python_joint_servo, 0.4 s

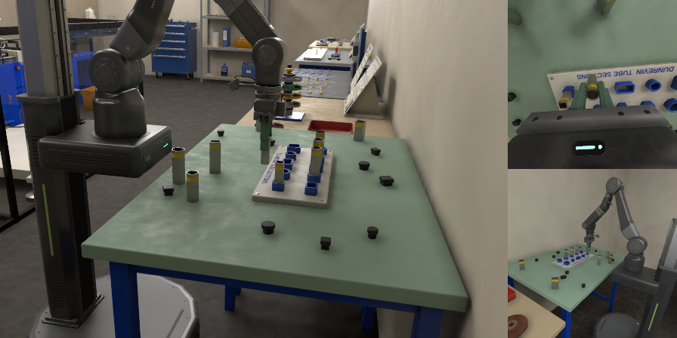R joints 3 39 98 0 44 -2, 498 -90 105, 0 0 -100, 2 100 0, 21. Torso joints 497. Base. Camera 664 -1194 431, -16 93 -33, 98 18 3
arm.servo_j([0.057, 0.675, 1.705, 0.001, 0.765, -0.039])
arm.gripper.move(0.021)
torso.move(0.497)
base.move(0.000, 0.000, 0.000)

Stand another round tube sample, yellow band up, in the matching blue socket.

arm.servo_j([-0.138, 0.703, 1.644, 0.009, 0.795, 0.150])
arm.gripper.move(0.000)
